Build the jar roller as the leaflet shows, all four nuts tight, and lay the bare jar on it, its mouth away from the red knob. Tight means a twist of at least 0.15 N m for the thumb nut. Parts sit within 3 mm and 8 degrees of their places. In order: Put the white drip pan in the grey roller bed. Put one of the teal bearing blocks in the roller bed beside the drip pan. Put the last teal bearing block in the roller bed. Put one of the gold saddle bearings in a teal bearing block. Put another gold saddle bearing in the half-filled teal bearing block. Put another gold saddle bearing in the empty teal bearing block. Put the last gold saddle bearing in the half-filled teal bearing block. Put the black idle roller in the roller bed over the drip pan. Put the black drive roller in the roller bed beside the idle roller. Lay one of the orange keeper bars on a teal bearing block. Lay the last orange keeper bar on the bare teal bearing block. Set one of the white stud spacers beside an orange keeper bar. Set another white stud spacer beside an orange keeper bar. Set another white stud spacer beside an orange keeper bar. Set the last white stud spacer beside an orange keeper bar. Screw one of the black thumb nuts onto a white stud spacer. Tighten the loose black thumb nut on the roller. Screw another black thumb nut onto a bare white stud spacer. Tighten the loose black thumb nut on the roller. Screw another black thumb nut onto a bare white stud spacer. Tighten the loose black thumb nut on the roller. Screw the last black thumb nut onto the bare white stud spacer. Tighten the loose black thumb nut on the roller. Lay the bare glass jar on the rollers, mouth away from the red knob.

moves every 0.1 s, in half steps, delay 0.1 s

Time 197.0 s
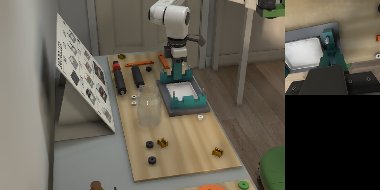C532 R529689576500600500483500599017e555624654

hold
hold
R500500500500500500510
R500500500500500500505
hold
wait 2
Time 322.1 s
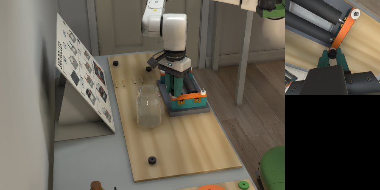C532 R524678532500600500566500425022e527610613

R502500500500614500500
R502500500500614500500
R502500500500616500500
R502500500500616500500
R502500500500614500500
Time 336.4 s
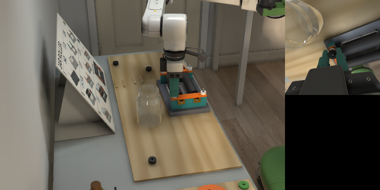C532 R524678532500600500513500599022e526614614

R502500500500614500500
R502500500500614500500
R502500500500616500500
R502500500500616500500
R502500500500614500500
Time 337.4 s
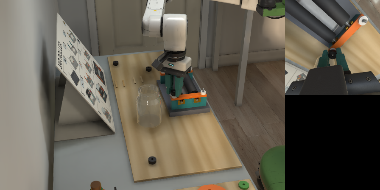C532 R524679532500600500581500441022e526612614

R500500500500614500500
R500500500500616500500
R500500500500616500500
R500500500500614500500
R500500500500614500500e500504498
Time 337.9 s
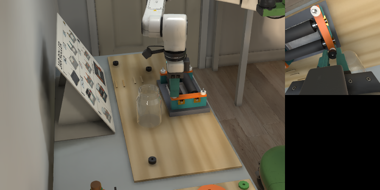C532 R524679532500600500490500400022e526610613

R500500500500614500500
R500500500500616500500
R500500500500616500500
R500500500500614500500
R500500500500590500500
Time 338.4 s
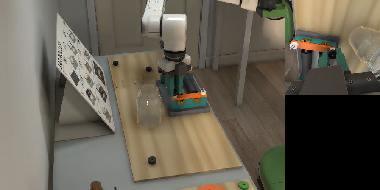C532 R524679532500600500410500457022e527609613

R500500500500546500500
hold
hold
R502500500500500500510
R502500500500500500507
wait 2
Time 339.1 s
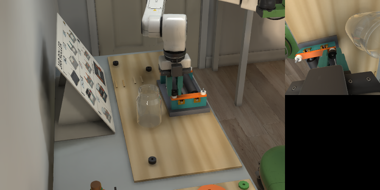C532 R524679532500600500401500487022e527608613

hold
hold
R500500500500492500500
R500500500500454500500
R500500500500412500500
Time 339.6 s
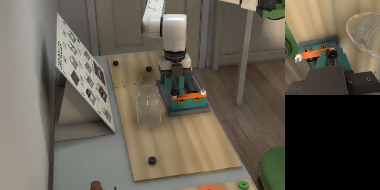C532 R524679532500600500401500485029e527608613

R500498500500390500500
R500498500500386500500
R500498500500384500500
R500500500500384500500
R500500500500384500500
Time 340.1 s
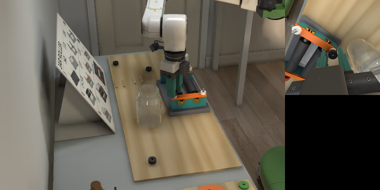C532 R524679532500600500452500412029e527609613

R500500500500384500500
R500500500500386500500
R500500500500386500500e500510502
R500498500498384500500
R500498500498384500500
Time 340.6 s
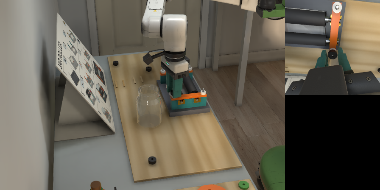C532 R524679532500600501551501414029e526611613

R500498500500384500500
R500500500500384500500
R500500500500384500500
R500500500500386500500
R502500500500386500500
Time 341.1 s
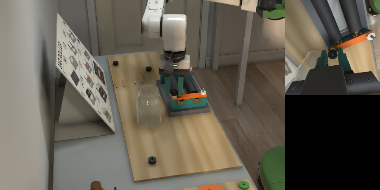C532 R524679532500600500600500502029e526612614

R502500500500384500500
R500498500500384500500
R500498500500384500500
R500500500500384500500
R502500500500384500500
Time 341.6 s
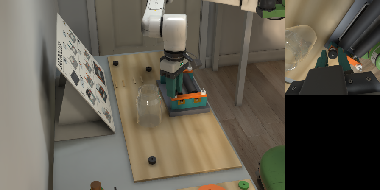C532 R524679532500600500549500587029e526613614

R500500500500386500500e500514502
R500500500500394500500
R500500500500432500500
R500498500500472500500
hold
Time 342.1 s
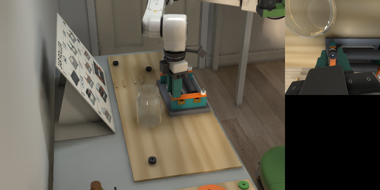C532 R524679532500600500462500592029e526615614

R500500500500500500485
hold
hold
hold
hold
hold
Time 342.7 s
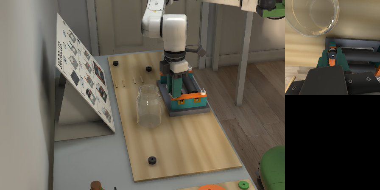C532 R524679532500600500459500591022e526615614

hold
hold
R502498500500544500500
R502498500500588500500
R502498500500608500500
R500498500500610500500
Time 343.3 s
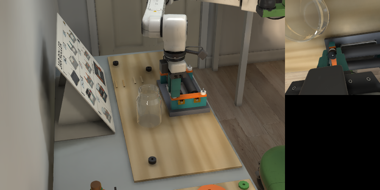C532 R524679532500600500488500599022e526615614

R500498500500610500500
R500498500500610500500
R500498500500610500500
R500498500500610500500
R500498500500610500500
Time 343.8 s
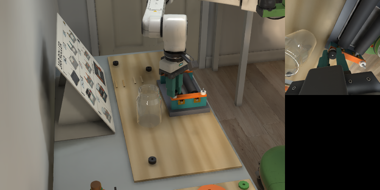C532 R524679532500600500577500564022e526613614

R500498500500610500500
R500498500500610500500
R500498500500610500500e500502500
R500498500500610500500
R500498500500610500500
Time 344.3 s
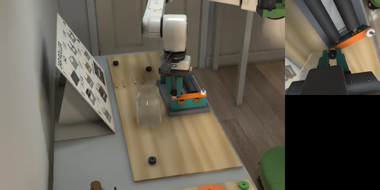C532 R524679532500600500596500471022e526612614

R500498500500610500500
R500498500500608500500
R500498500500590500500
R500498500500570500500
R500498500500558500500
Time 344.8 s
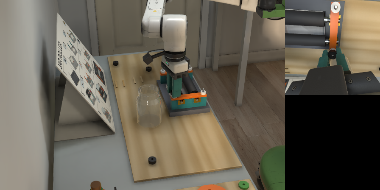C532 R524679532500600500533500406022e527611614

R500498500500554500500
R500498500500542500500
R500498500500528500500
R500498500500522500500
R500498500500520500500
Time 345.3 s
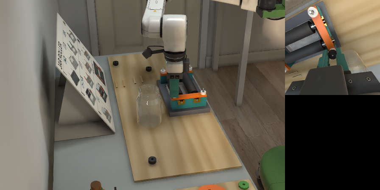C532 R524679532500600500493500400022e527610613

R500500500500500500500
R500500500500492500500
hold
R500500500500498500490
hold
hold
